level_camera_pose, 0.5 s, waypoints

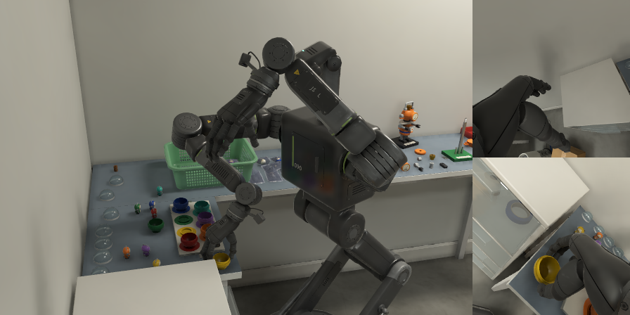R -44 921 1238, 0 100 0, -89 0 -45, 53, tips 15 11 124, 24 78 126, 7 79 126, -10 40 66, -21 39 59. L -5 436 988, 0 100 0, 84 0 54, 96, tips 15 12 123, 21 -106 124, 4 -106 125, -13 -107 122, -28 -104 102. Base. Camera 952, 0 42 91, 100 0 0
R489730559500600500411500455053t500500500i500500500m500500500r500500500l500500500 L499609497500600500584500554096t500500500i500500500m500500500r500500500l500500500 B500500500

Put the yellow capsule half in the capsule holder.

R487722562500600500411500455035t501522497i499491499m499490497r500500496l501500497
